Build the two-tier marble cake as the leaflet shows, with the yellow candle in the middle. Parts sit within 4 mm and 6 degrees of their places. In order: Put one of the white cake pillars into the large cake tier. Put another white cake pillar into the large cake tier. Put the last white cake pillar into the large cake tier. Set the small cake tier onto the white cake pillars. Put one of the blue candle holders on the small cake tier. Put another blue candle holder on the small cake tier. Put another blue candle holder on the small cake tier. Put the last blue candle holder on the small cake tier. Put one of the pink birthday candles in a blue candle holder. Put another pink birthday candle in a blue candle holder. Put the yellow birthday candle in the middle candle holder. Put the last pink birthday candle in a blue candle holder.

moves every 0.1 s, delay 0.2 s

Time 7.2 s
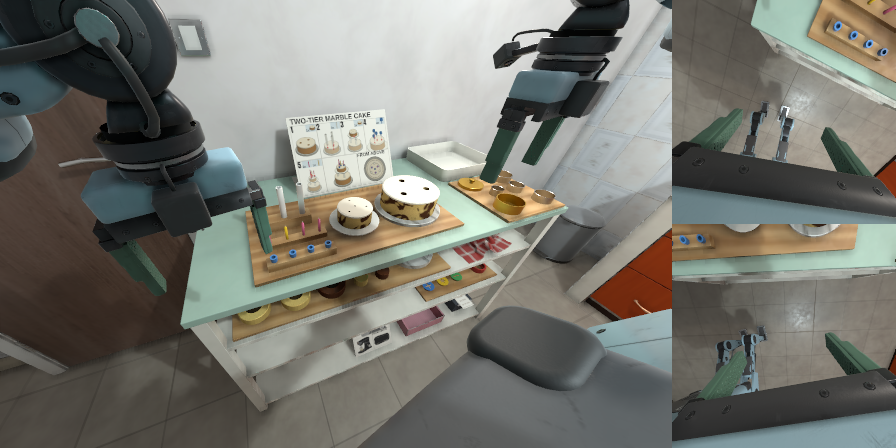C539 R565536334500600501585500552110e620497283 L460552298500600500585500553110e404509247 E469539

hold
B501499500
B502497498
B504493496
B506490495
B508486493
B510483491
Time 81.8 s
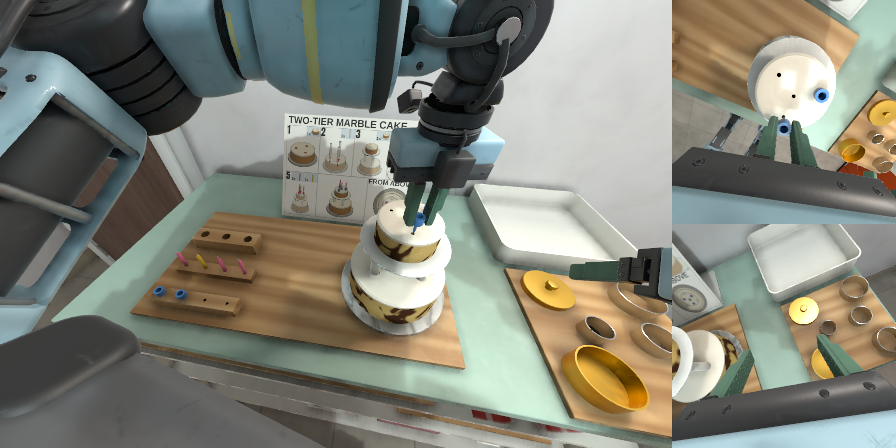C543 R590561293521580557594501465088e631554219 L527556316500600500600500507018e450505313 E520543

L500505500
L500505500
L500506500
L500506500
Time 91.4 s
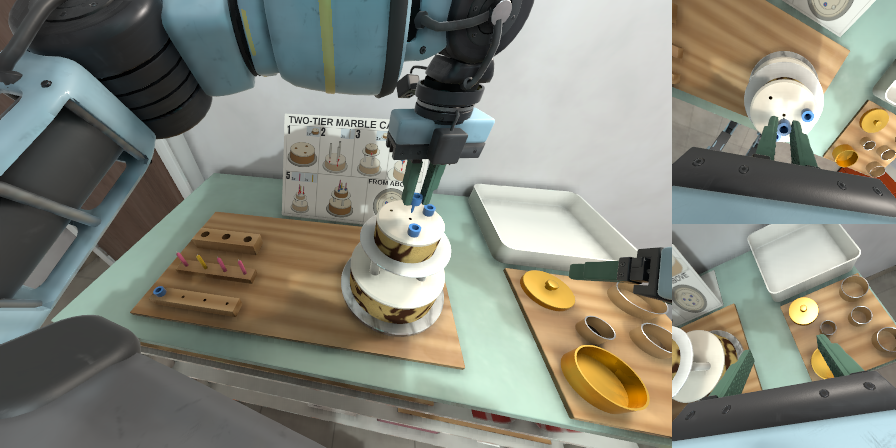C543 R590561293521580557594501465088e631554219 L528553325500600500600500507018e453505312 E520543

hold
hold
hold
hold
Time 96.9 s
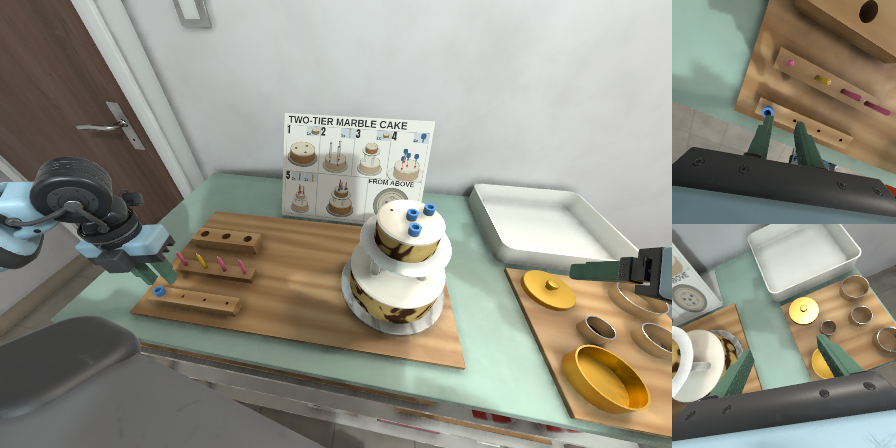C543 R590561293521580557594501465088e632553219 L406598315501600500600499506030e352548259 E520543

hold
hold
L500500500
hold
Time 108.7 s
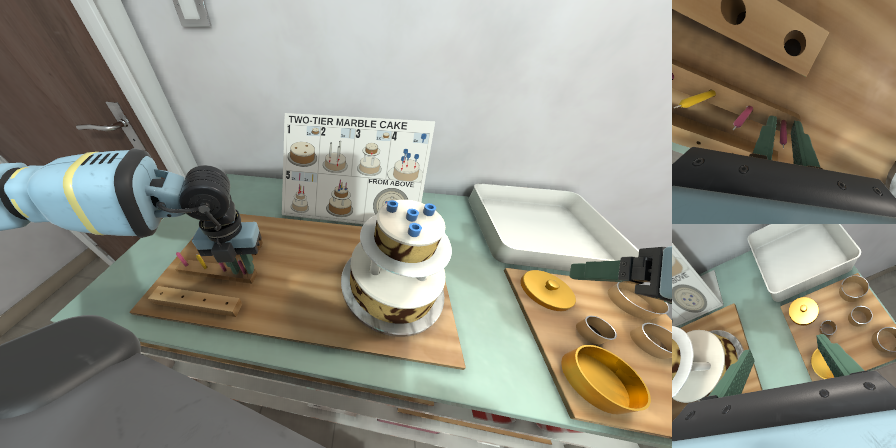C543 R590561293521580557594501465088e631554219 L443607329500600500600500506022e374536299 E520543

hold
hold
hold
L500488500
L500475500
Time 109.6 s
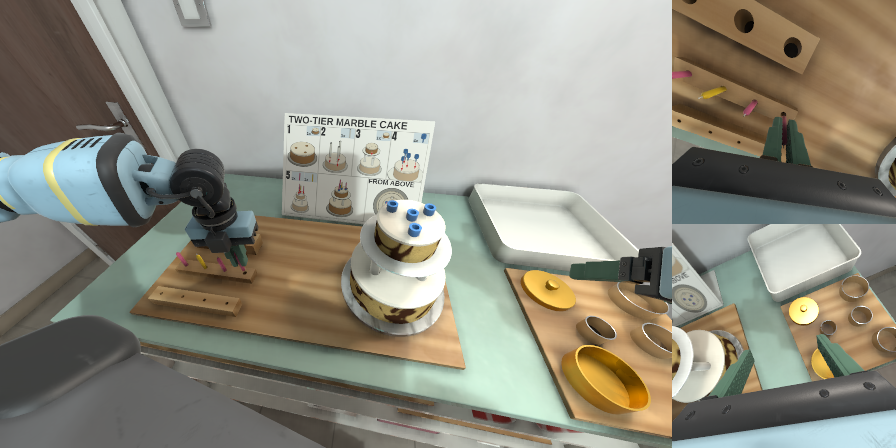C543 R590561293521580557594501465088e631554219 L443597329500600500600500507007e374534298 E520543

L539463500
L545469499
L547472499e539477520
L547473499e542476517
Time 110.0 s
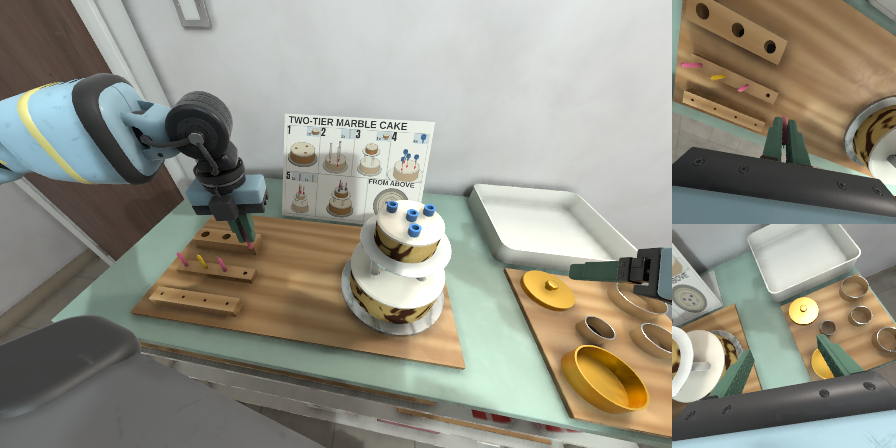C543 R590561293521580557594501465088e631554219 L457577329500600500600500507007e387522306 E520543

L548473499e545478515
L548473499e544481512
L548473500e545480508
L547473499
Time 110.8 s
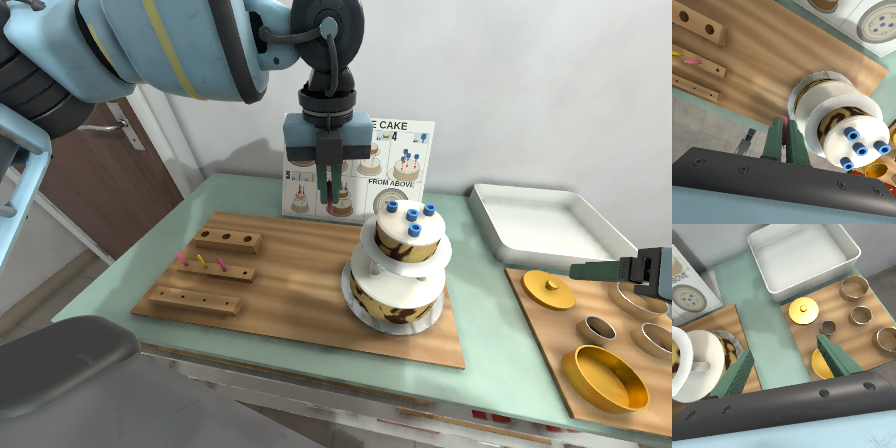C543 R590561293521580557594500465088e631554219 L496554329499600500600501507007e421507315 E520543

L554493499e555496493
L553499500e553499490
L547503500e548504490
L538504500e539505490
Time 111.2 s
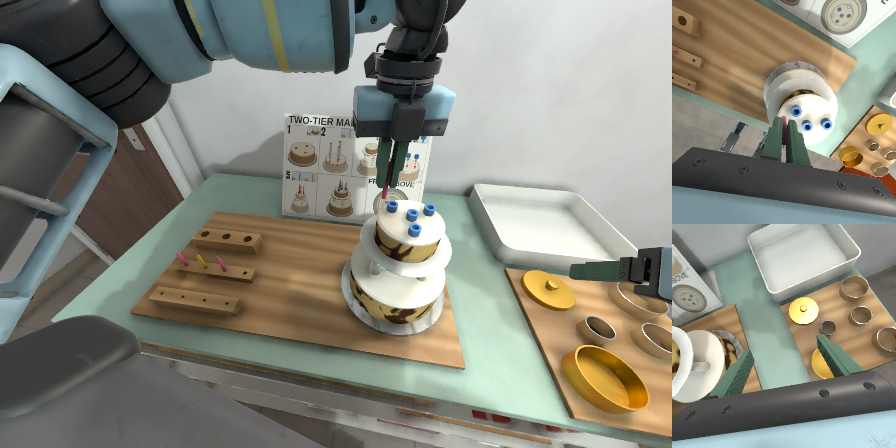C543 R590561293521580557594500465088e631554219 L522547328499600500600501507007e451504312 E520543

L524503500
L512502501
hold
hold
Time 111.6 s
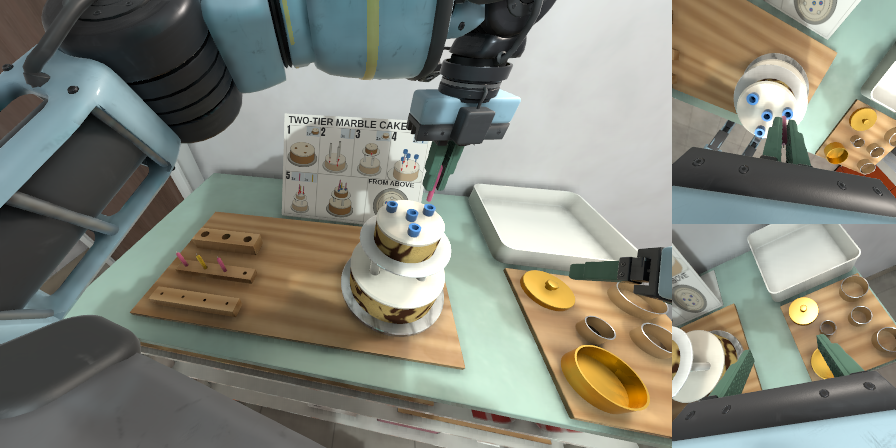C543 R590561293521580557594501465088e631554219 L536549328499600500600501507007e463505309 E520543

hold
L500500500
hold
hold
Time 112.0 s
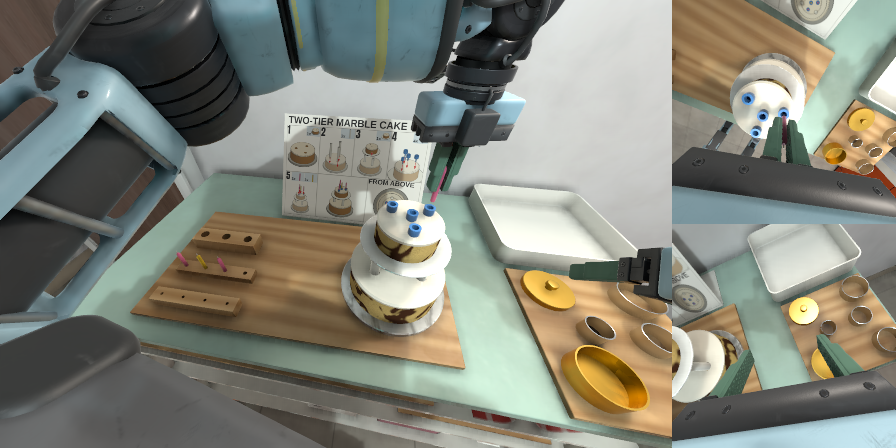C543 R590561293521580557594501465088e631554219 L537549328500600500600500507007e463506309 E520543

hold
L500501500
L500503500
L500505500
L501506500
L501506500
L500505499
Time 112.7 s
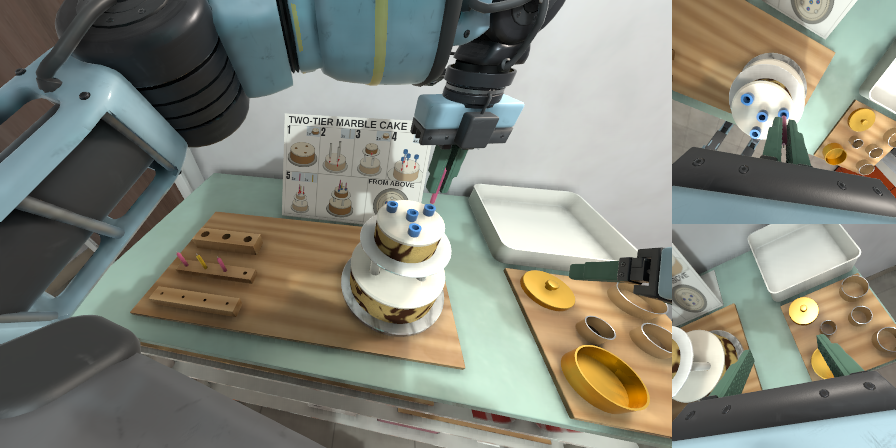C543 R590561293521580557594501465088e631554219 L537550328500600500600500507007e463506309 E520543

L499505499
L500505500
L500505501
L500505500
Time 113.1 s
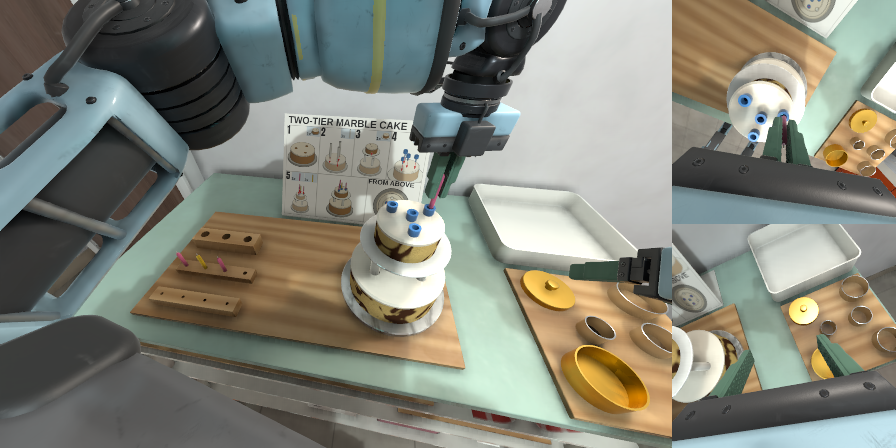C543 R590561293521580557594501465088e631554219 L537553328500600500600500507007e463507310 E520543

L500505500
hold
hold
hold
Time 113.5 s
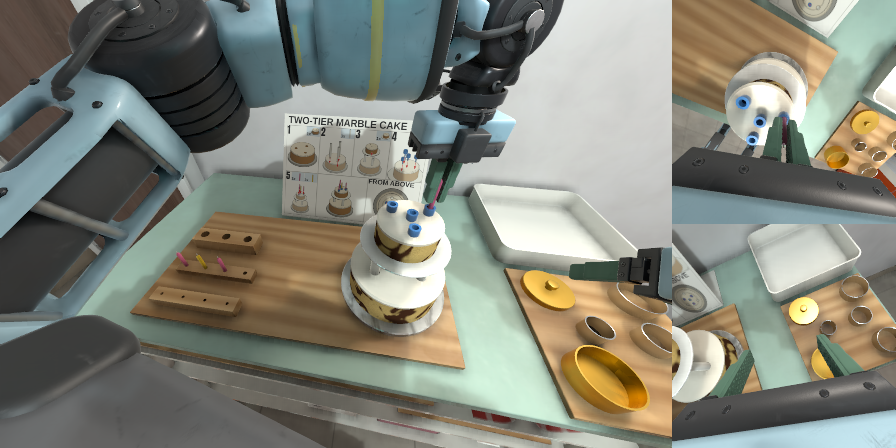C543 R590561293521580557594501465088e631554219 L537555328500600500600500507007e462508310 E520543

L500500500500500500516
hold
hold
hold
L500495500
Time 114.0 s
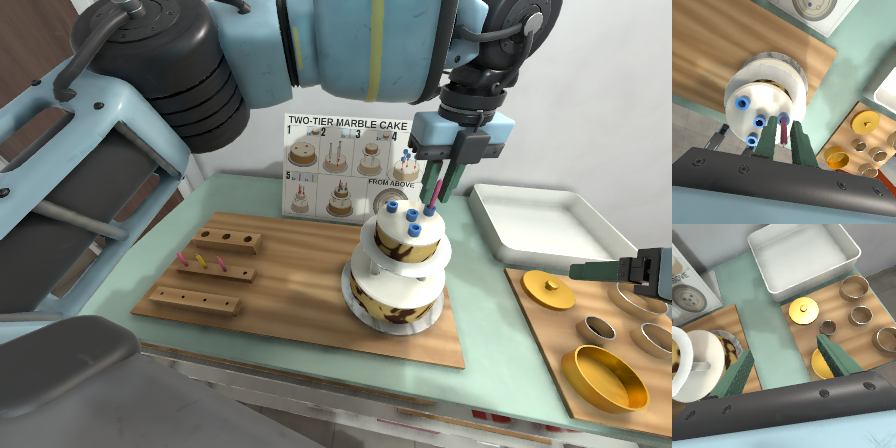C543 R590561293521580557594501465088e631554219 L537555328500600500600500507023e462508310 E520543

L500486500
L500477499
L500469499
L491470499
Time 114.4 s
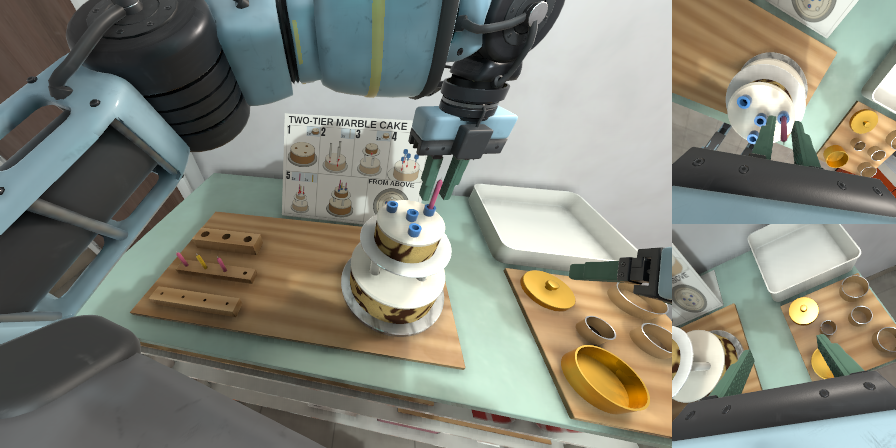C543 R590561293521580557594501465088e631554219 L537552328500600500600500507023e463507310 E520543

L475477500
L459487501
L450495500e448492510
L448503500e445496509
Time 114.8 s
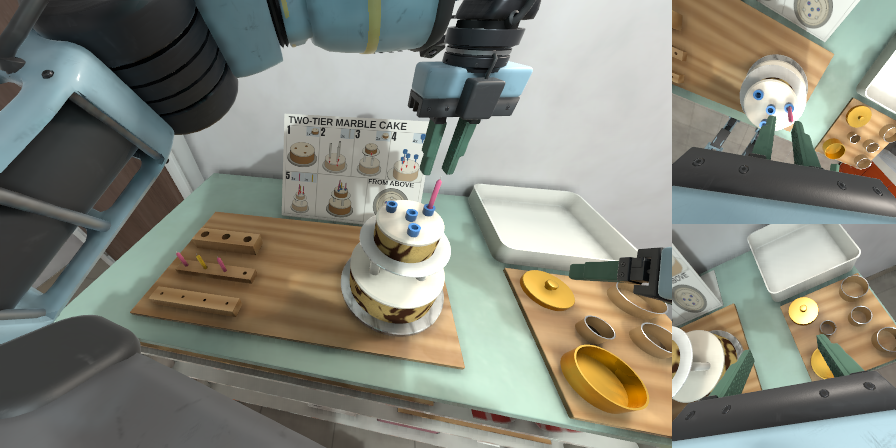C543 R590561293521580557594501465088e631554219 L530540328500600501600500507023e454501310 E520543

L448509500e445501507
L449515501
L451522502
L454527502
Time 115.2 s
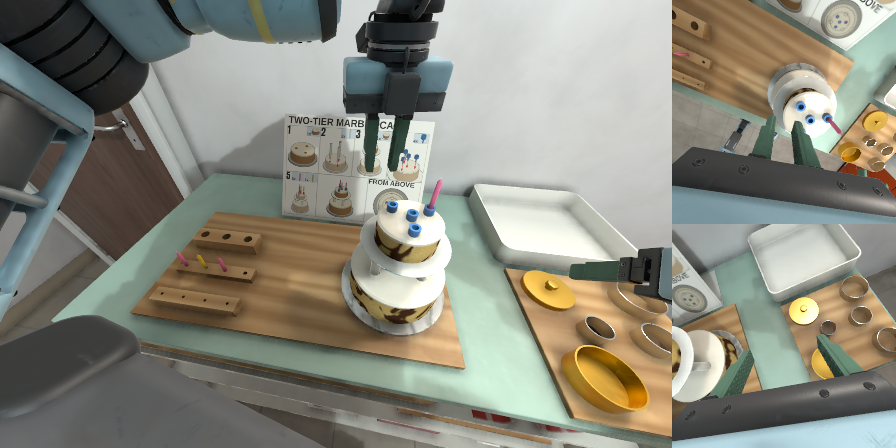C543 R590561293521580557594501465088e631554219 L507542328500600501600500507023e430501313 E520543

L456530502
L456531502e455518497
L456531502e457518494
L457531503e458520492
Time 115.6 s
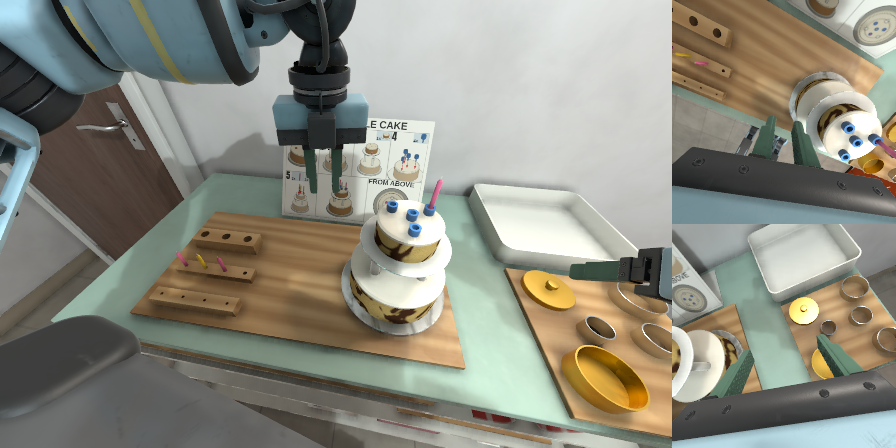C543 R590561293521580557594501465088e632554219 L490552329500600500600500507023e415507313 E520543

L457531503e460521490
L457531502e460521487
L456531502
L456531502
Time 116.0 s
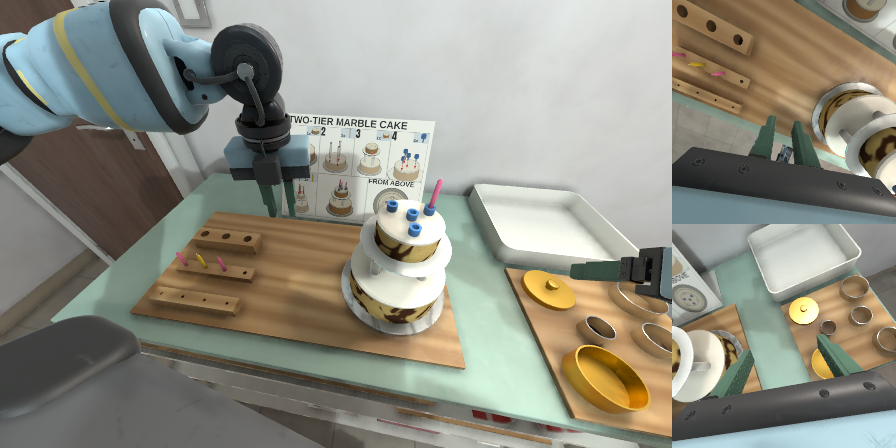C543 R590561293521580557594501465088e631554219 L471565329500600500600500507023e396516310 E520543

L457531503
L457530503
L457530502
L460529502
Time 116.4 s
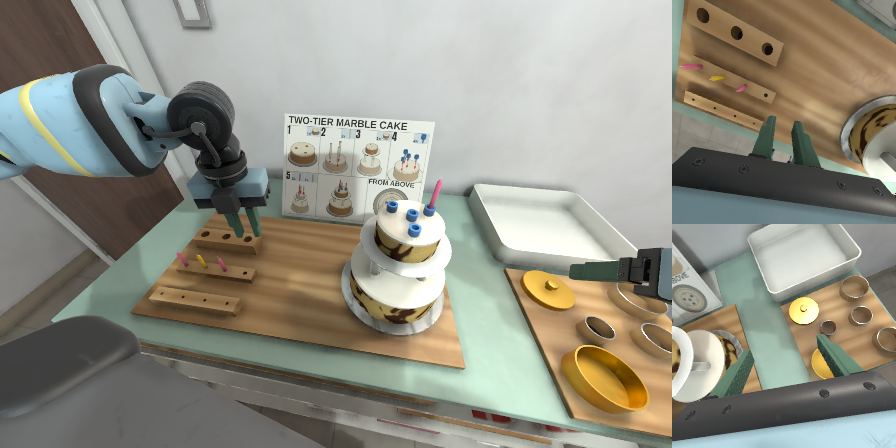C543 R590561293521580557594501465088e632554219 L449581330500600500600500507023e376529300 E520543

L466524502
L476517501
L486510501
L494504500
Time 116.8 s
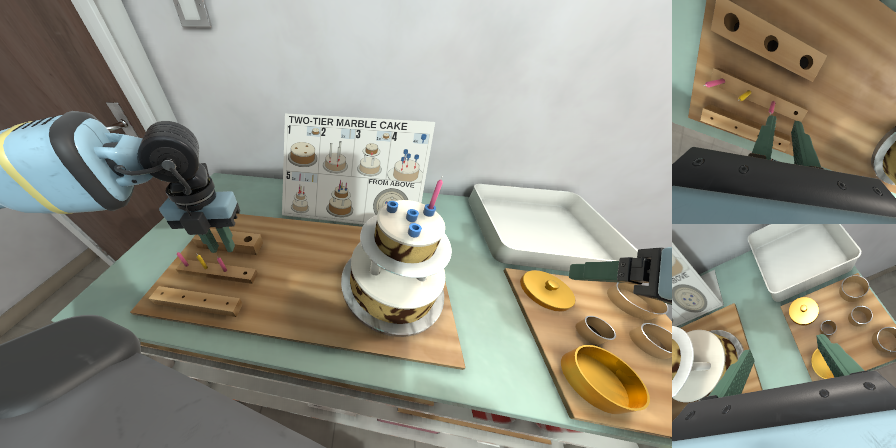C543 R590561293521580557594501465088e632554219 L433592331500600500600500507023e367536290 E520543

L498501500
hold
hold
hold
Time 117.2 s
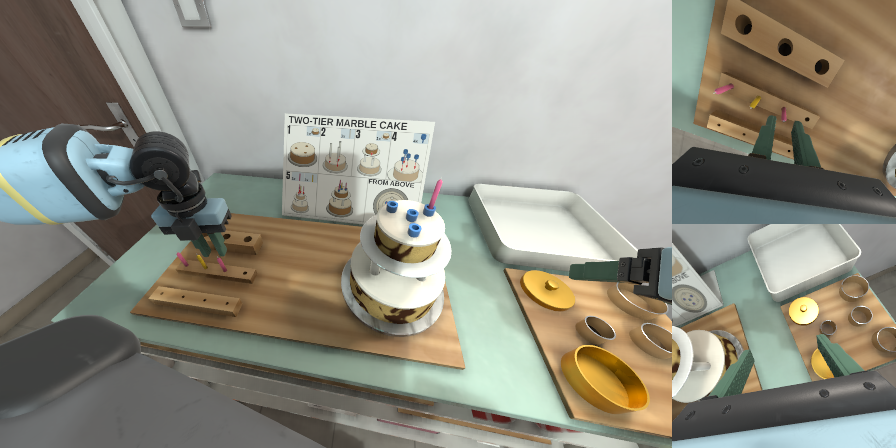C543 R590561293521580557594501465088e632554219 L431594331500600500600500506023e366536289 E520543

hold
L501510500
L501520500
L500527500e501503502
L500528500e501503503
L500521500e501502502
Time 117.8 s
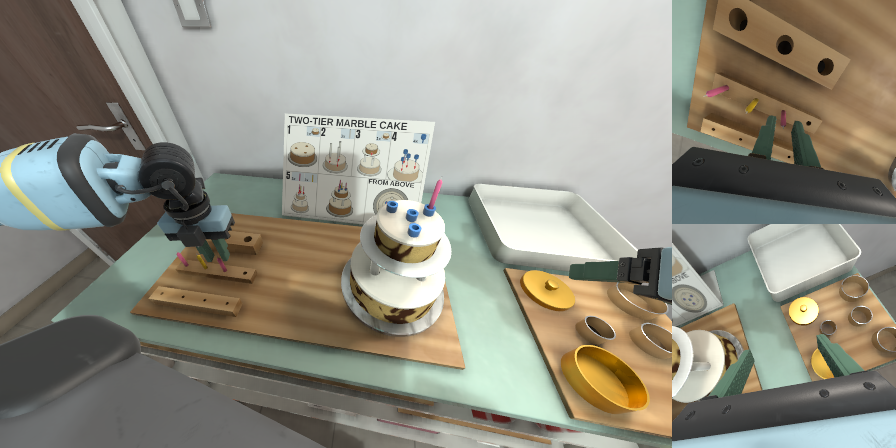C543 R590561293521580557594501465088e631554219 L431600331500600500600500507023e366537290 E520543

L500512500
L500504500
hold
hold
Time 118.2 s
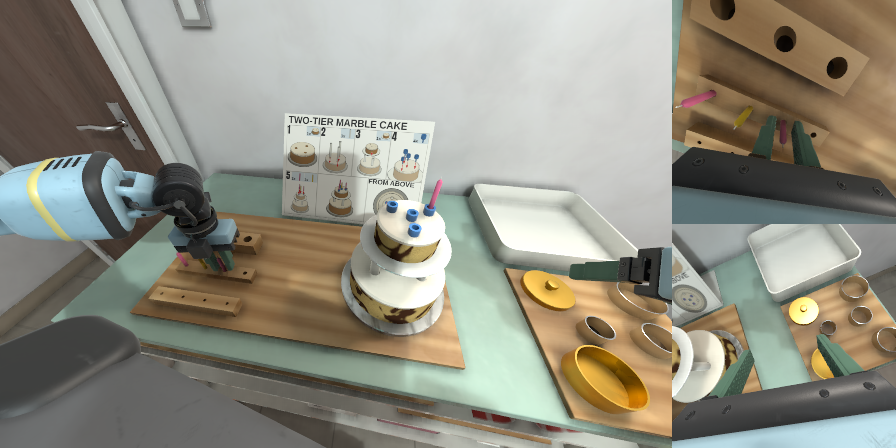C543 R590561293521580557594501465088e631554219 L431607331500600500600500507023e367538291 E520543

L500500500500500500483
hold
hold
hold
hold
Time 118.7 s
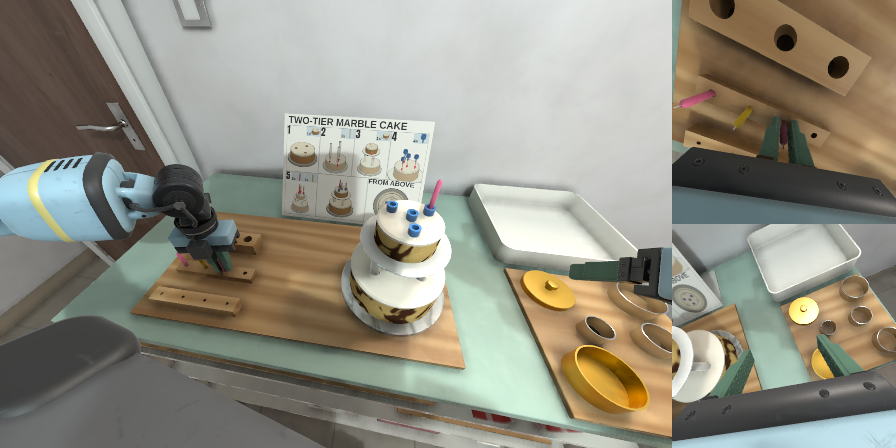C543 R590561293521580557594501465088e631554219 L431608331500600500600500507008e367538291 E520543

hold
L500489500
L500477500
L502464499
L506455498
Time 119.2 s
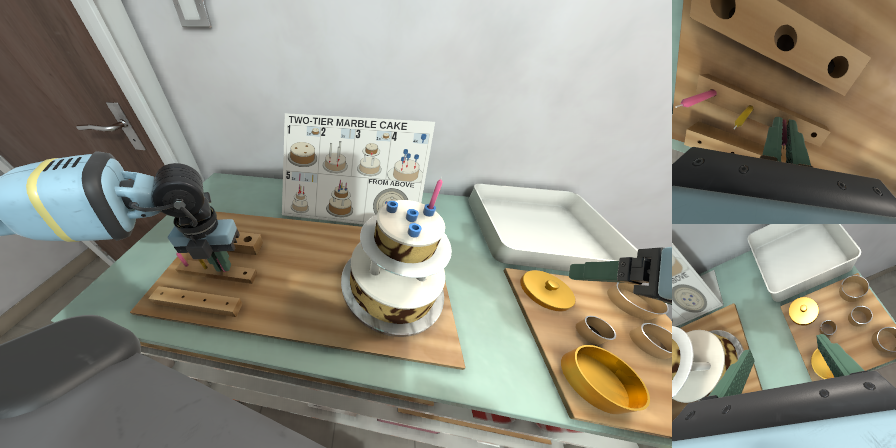C543 R590561293521580557594501465088e631554219 L431604331500600500600500507007e366538290 E520543

L515453498
L525457496e515480515
L534464494
L541470493
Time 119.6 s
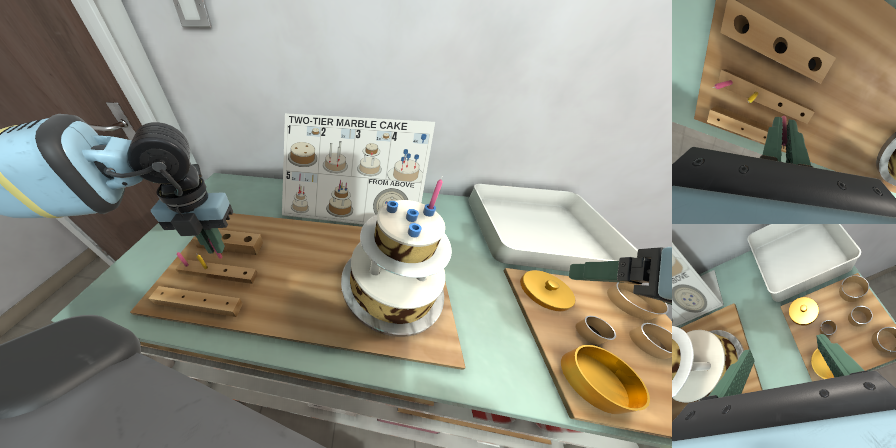C543 R590561293521580557594501465088e632554219 L434588330500600500600500506007e368534291 E520543

L544475493
L545476493e533476522
L545476493
L546475493
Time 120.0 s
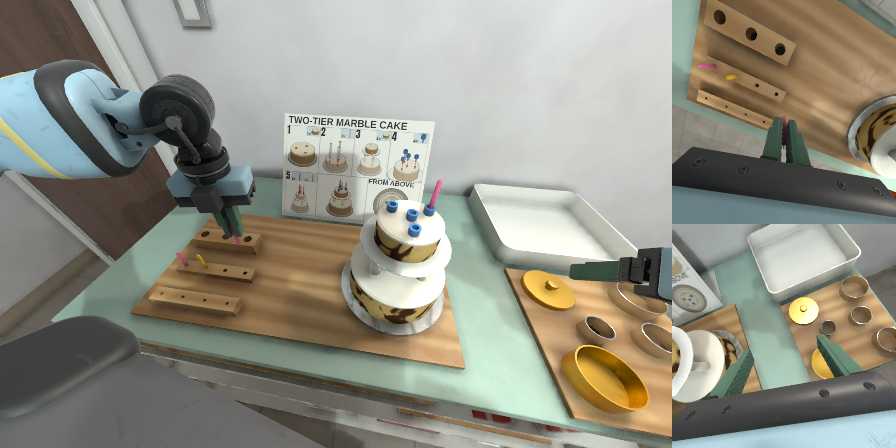C543 R590561293521580557594501465088e631554219 L453573327499600500600501507007e383522303 E520543

L546475493500500499500
L545476493
L544476492e541477509
L545476492
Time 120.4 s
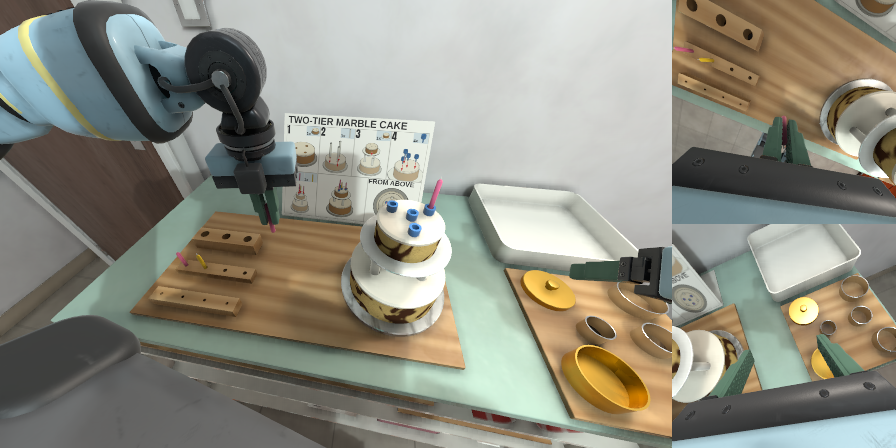C543 R590561293521580557594501465088e631554219 L470563325500600500600500507007e395515309 E520543

L546476492
L546479493
L548484493e547486501
L549489492e548489499
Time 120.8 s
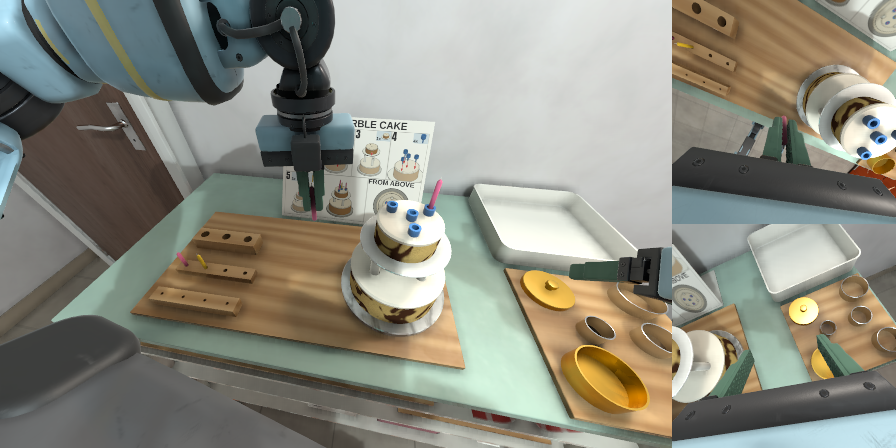C543 R590561293521580557594500465088e631554219 L493552321500600500600500507007e419505313 E520543

L550496491e548494498
L550501492e548497496
L543503494e542499495
L533504495e532500495
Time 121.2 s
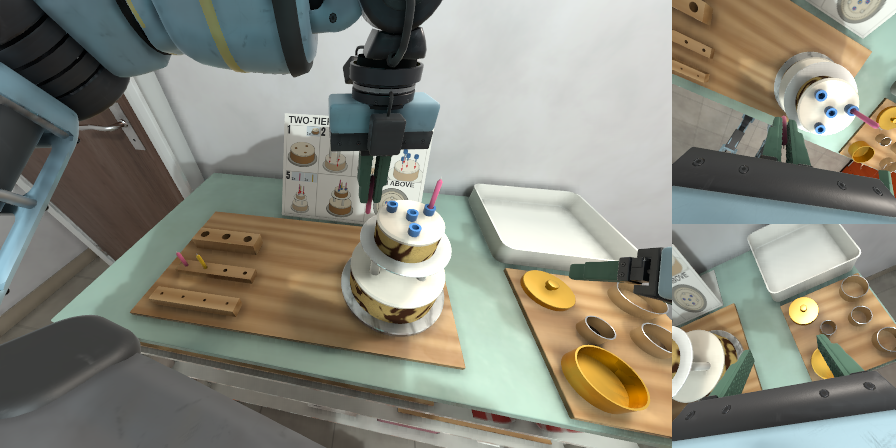C543 R590561293521580557594500465088e631554219 L511548318500600500600500507007e435501313 E520543

L520503497e520501497
L510501498
hold
L501500500
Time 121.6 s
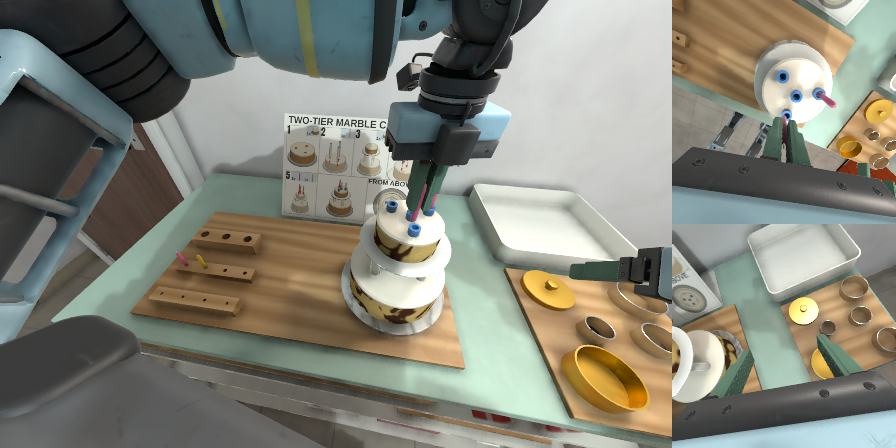C543 R590561293521580557594501465088e631554219 L526549316500600500600500507007e450501311 E520543

hold
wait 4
L500501500
L499503500
L499505500
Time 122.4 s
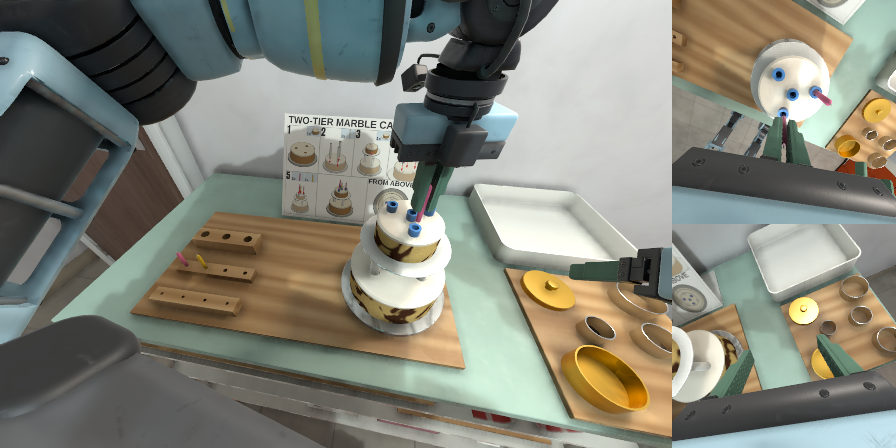C543 R590561293521580557594501465088e631554219 L527549316500600500600500507007e451502311 E520543

L500506500
L500506499
L500505499
L500505500
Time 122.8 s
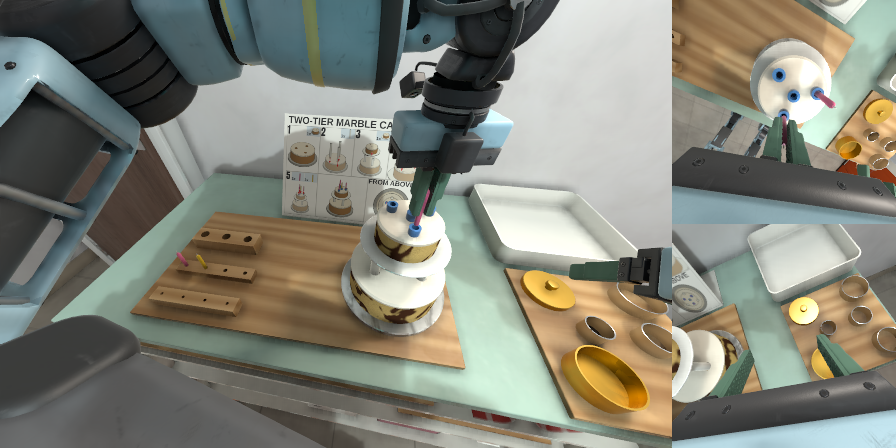C543 R590561293521580557594501465088e631554219 L527551316500600500600500507007e450503311 E520543

L500506500
L500506500
L500505500
L500504500
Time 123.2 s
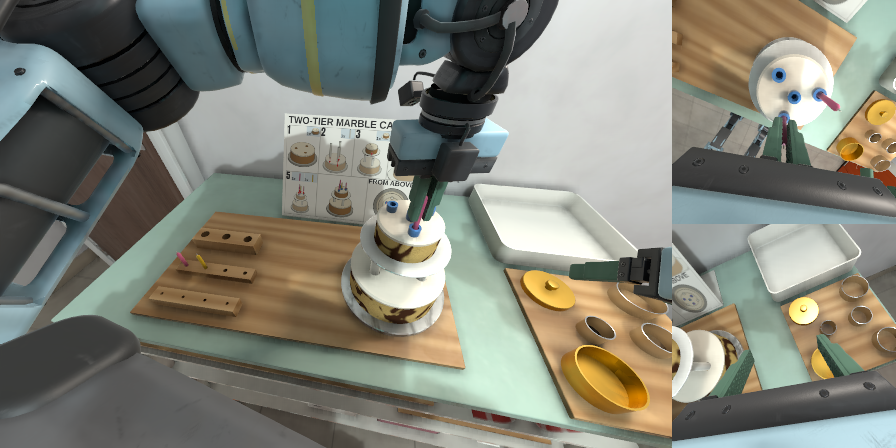C543 R590561293521580557594501465088e631554219 L527554316500600500600500507007e450504312 E520543

hold
hold
L500500500500500500516
hold
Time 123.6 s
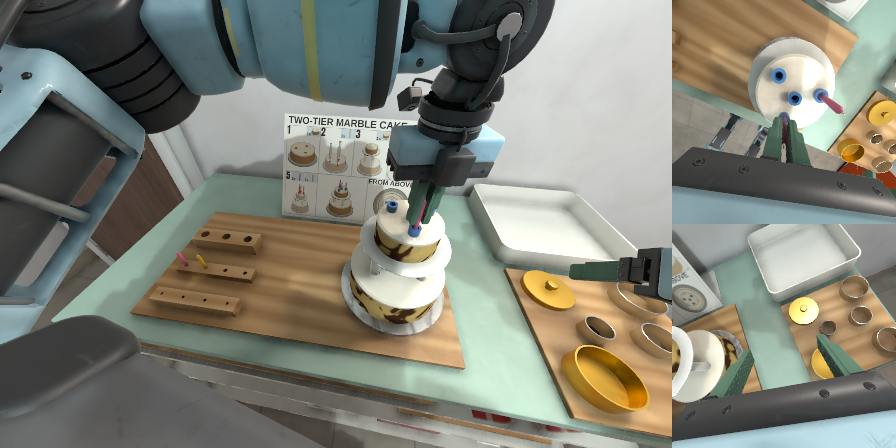C543 R590561293521580557594501465088e631554219 L527555316500600500600500507007e450504312 E520543

hold
hold
L500499500
L500491500
L501482500
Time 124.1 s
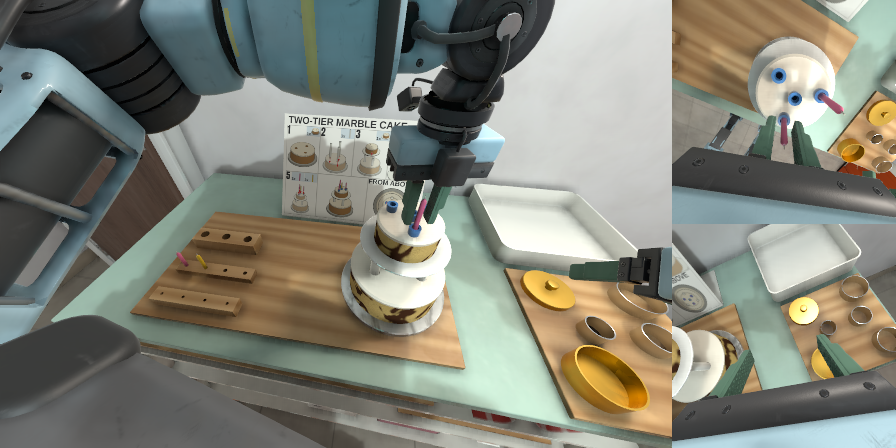C543 R590561293521580557594501465088e631554219 L527555316500600500600500507023e450504312 E520543

L500473499
L498469501
L486473508
L473482516e477493501
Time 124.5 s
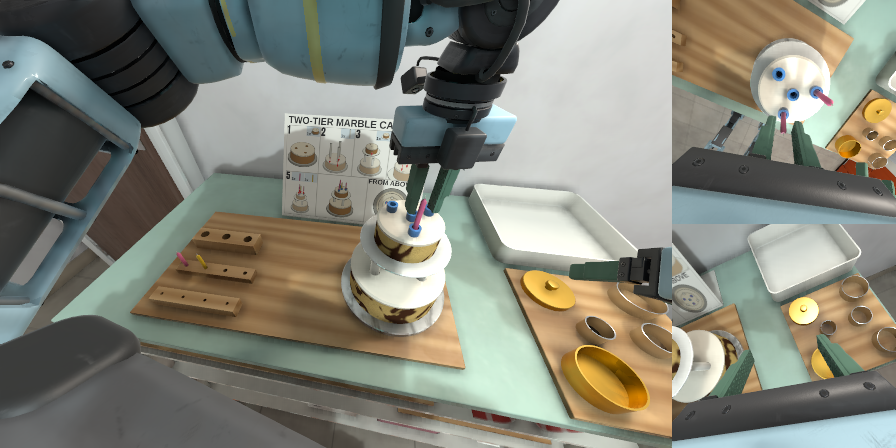C543 R590561293521580557594501465088e631554219 L527548316500600500600500507023e451502311 E520543

L463492522e467498504
L457501523e460503506
L455510520
L455514515
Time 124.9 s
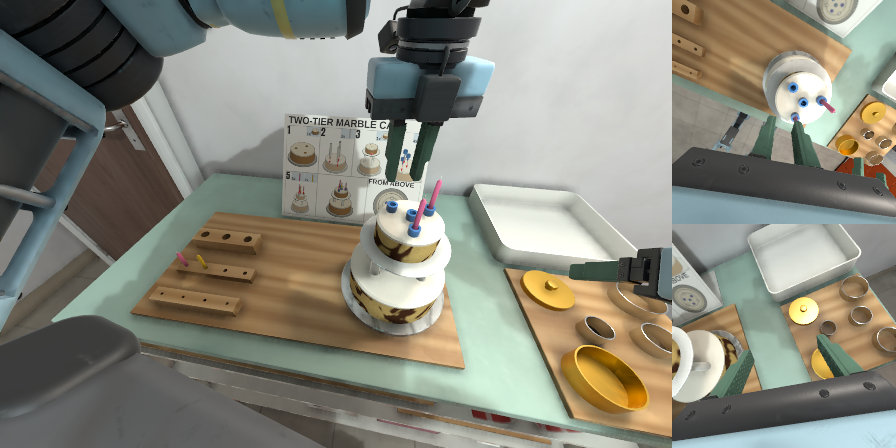C543 R590561293521580557594501465088e631554219 L517539322500600500600500507023e442499311 E520543

L455521509
L456524505
L457526503e457514498
L457526503e457515495
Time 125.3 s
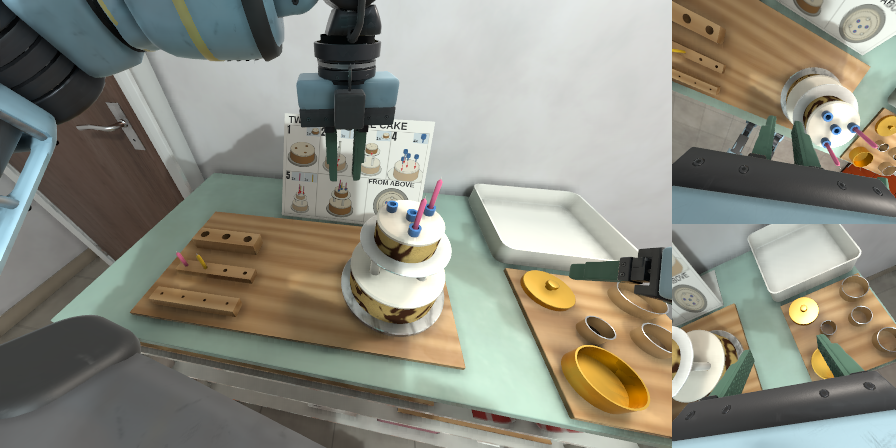C543 R590561293521580557594501465088e631554219 L495547328501600500600499507023e418506313 E520543

L457526503e459516493
L457527503
L457526503
L457526503
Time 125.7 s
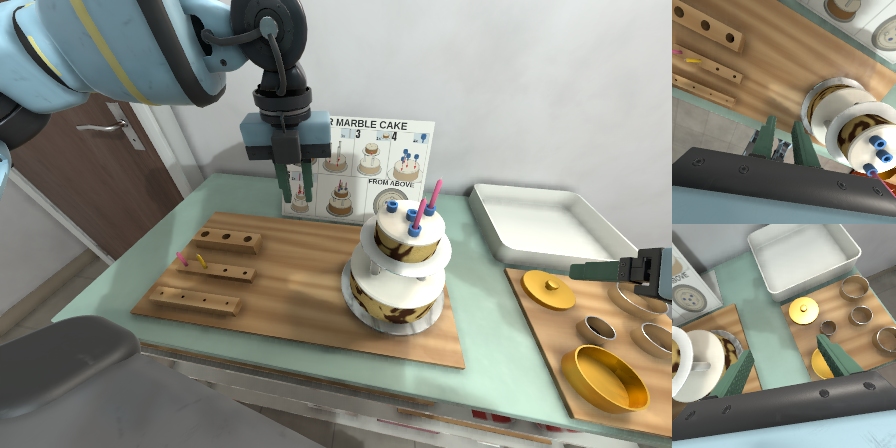C543 R590561293521580557594501465088e631554219 L476558329500600500600500507023e399513310 E520543

L456527503
L457526503
L457526503e467518479
L457526503
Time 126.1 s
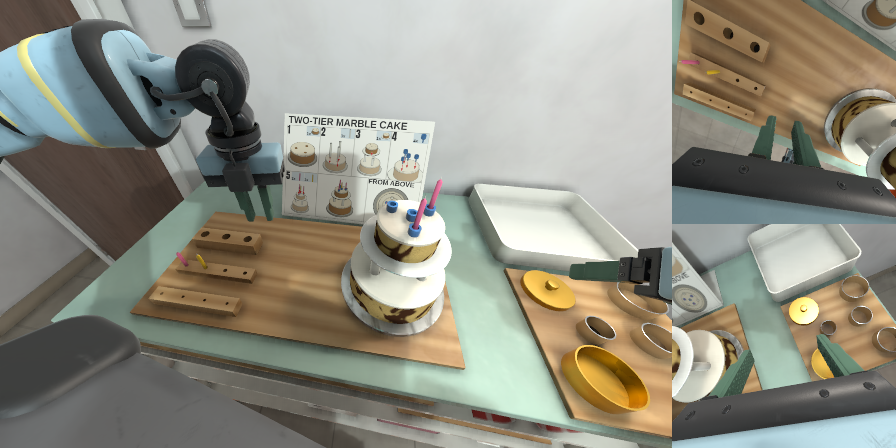C543 R590561293521580557594501465088e631554219 L457570331501600500600499507023e383523304 E520543

L457526503
L457527503
L457527503
L458525503
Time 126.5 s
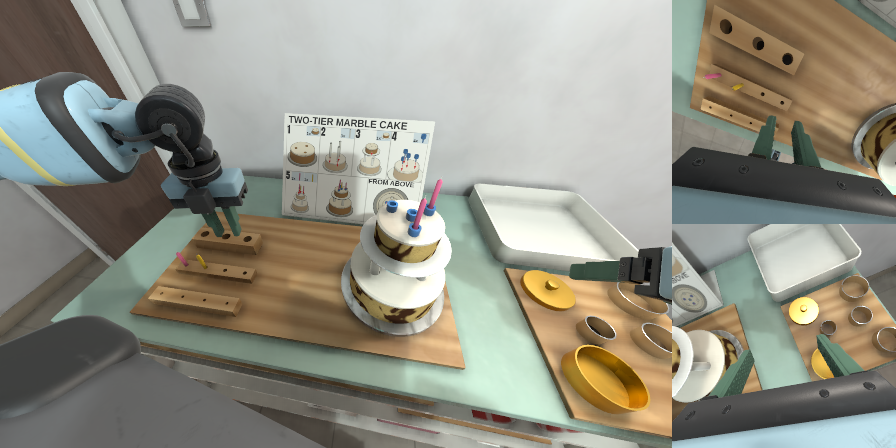C543 R590561293521580557594501465088e631554219 L441580332501600500600499507023e372529296 E520543

L464521502
L473517502
L483511501
L491505501
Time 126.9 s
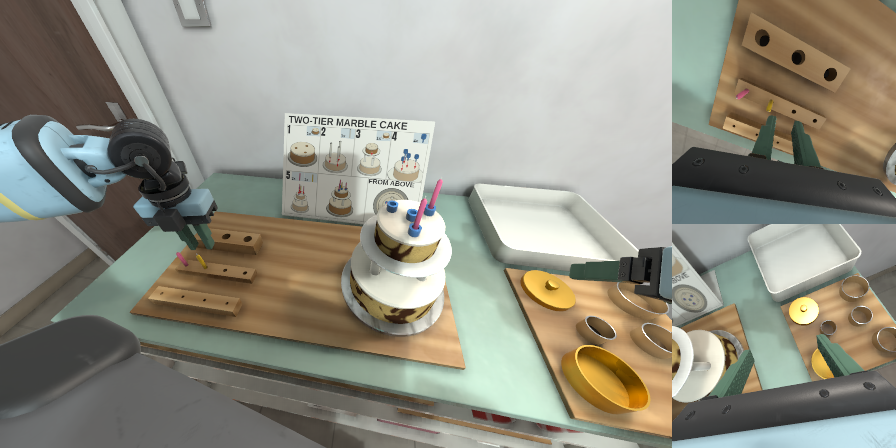C543 R590561293521580557594501465088e632554219 L423591332501600500600499507023e363537285 E520543

L497501500
hold
L500500500
hold
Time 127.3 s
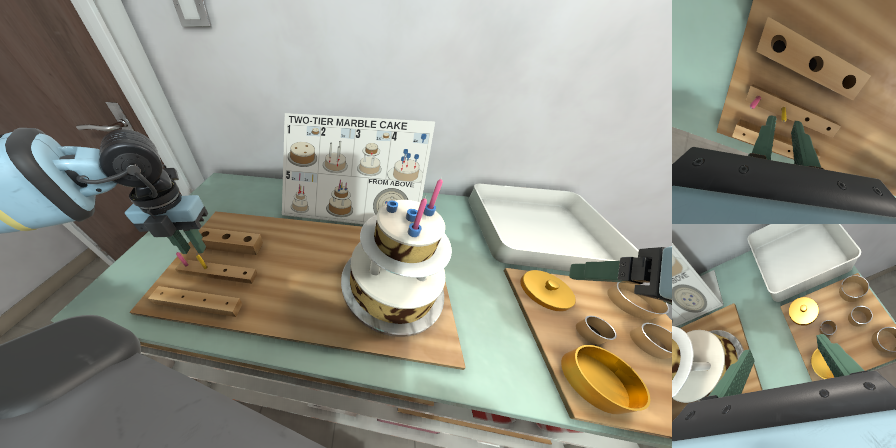C543 R590561293521580557594501465088e631554219 L418594333500600500600500507023e361539281 E520543

hold
L501510500
L501520500
L500527500
L500527501
L500521500
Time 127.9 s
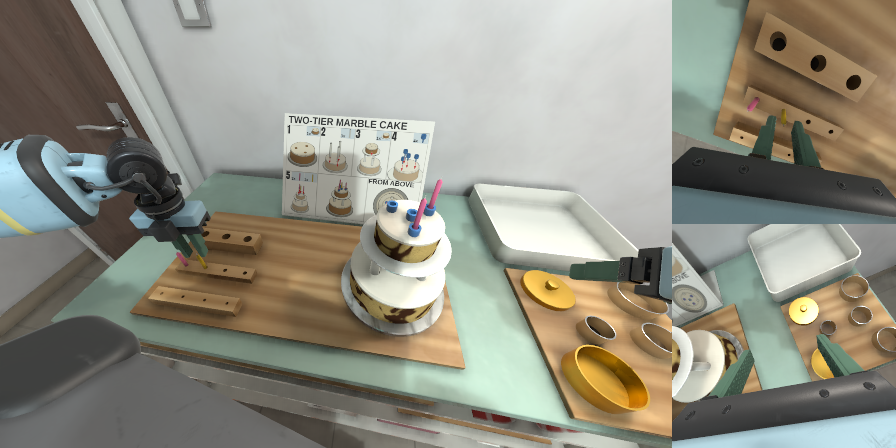C543 R590561293521580557594501465088e631554219 L418598333500600500600500507023e361540282 E520543

L500512500
L500505500
hold
L500500500
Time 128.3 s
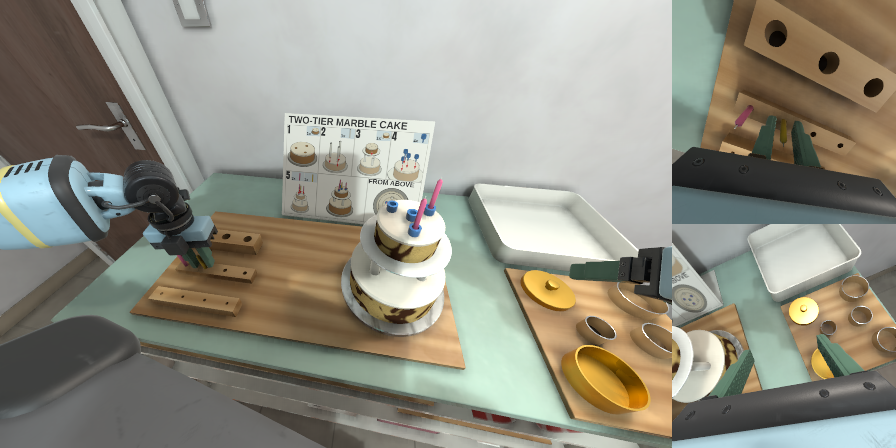C543 R590561293521580557594501465088e631554219 L418607333500600500600500507023e361541282 E520543

L500500500500500500483
hold
hold
hold
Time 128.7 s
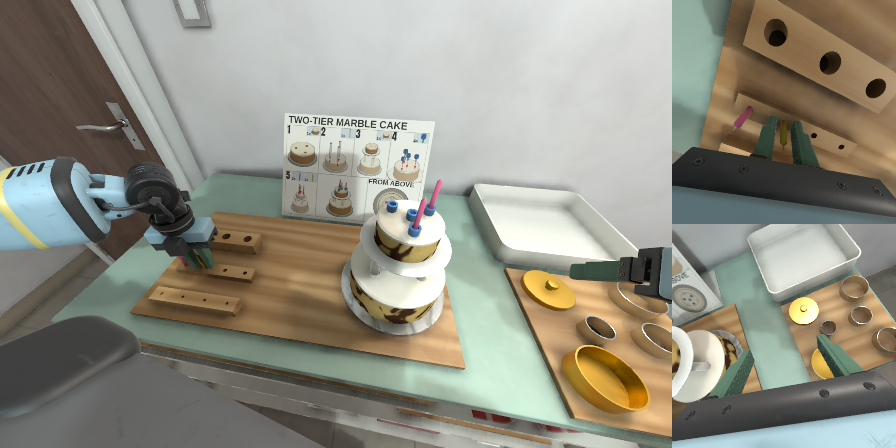C543 R590561293521580557594501465088e631554219 L418607333500600500600500507008e361541282 E520543

hold
hold
L500489500
L500477500
L502464500
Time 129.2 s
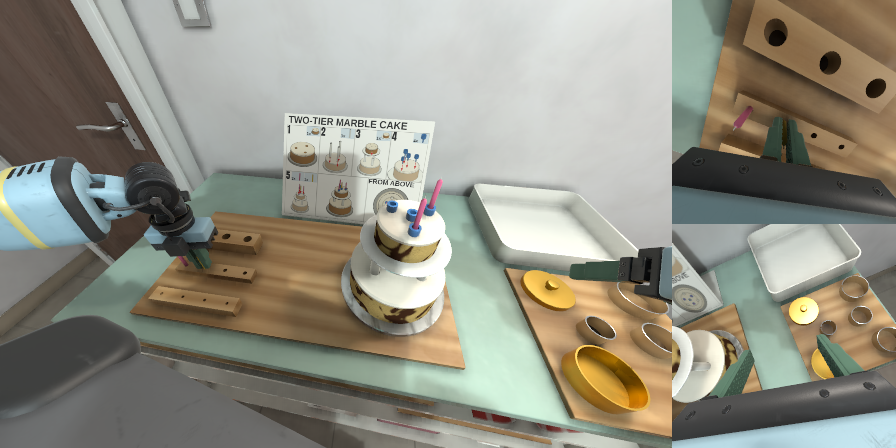C543 R590561293521580557594501465088e631554219 L418607333500600500600500507007e361541282 E520543

Re500500500 L506456499e502489503
L516454498
L526458497
L536467497
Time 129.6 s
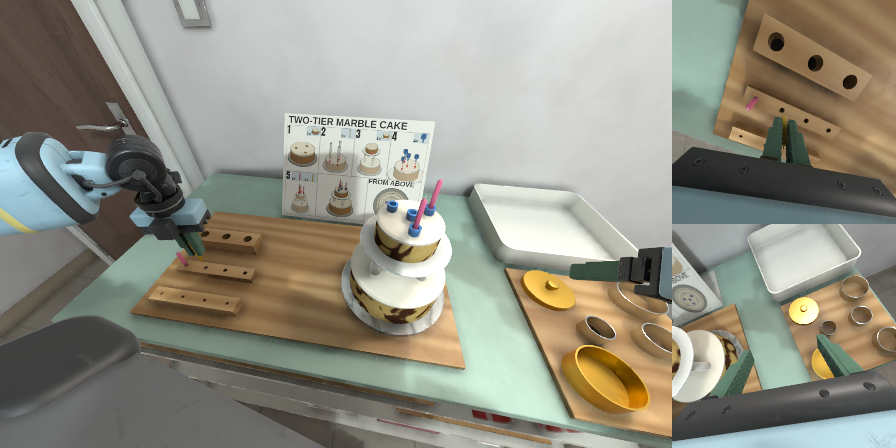C543 R590561293521580557594501465088e632554219 L420590333500600500600500507007e362537284 E520543

L543473497
L547477496e528479529
L548478496e530476527
L547479496
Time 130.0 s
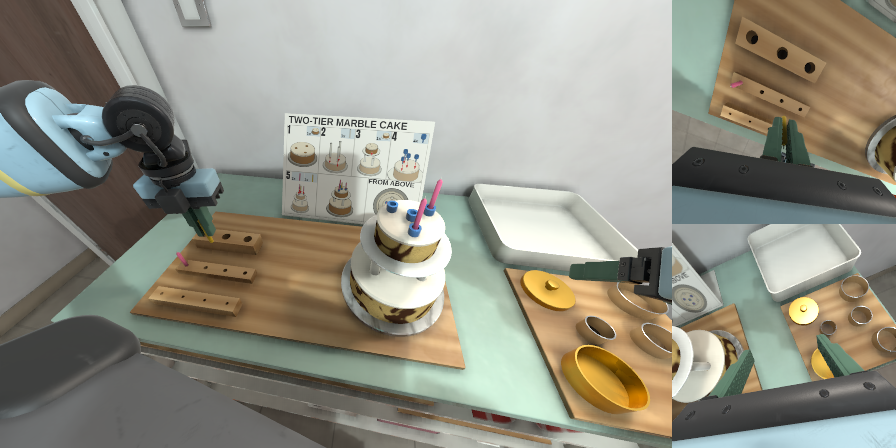C543 R590561293521580557594501465088e631554219 L437576331500600500600500507007e372529295 E520543

L547479496
L547479496
L547479497e539478519
L547479496e541478516
